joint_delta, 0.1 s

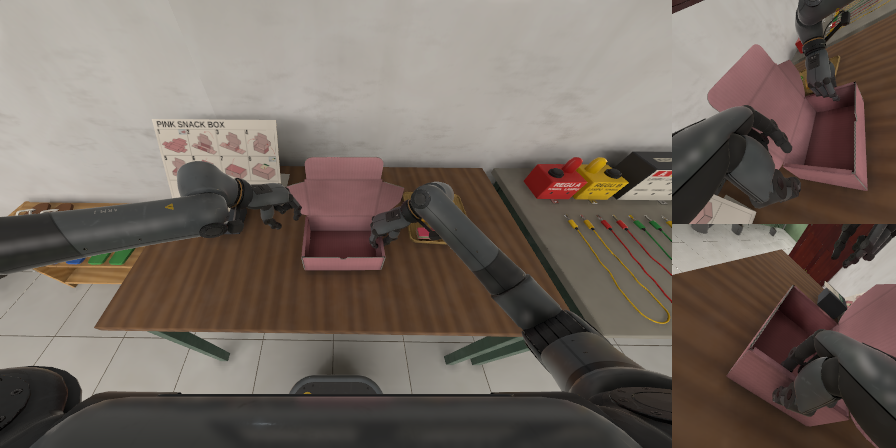R joints 21 37 -26 101 73 -78 -54, 518 -138 835, 2 1 -100, 4 100 1, 0, tips 16 39 123, 25 60 123, 6 45 60, -14 43 56. L joints 51 85 -68 132 65 -30 19, 502 131 968, 9 -11 -99, -62 77 -14, 19, tips 16 -22 123, 26 -71 125, 6 -44 75, -13 -40 66. Torso joints 678. Base. Head 0 52. Camera 120 1 1427, 63 0 -78, 0 -100 0

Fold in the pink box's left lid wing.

R503491490470500505486500t502516494i499490497m500499503r500500500 L529523510482613525418501t500499500i500499500m500500500r500500499 T499 B500500500
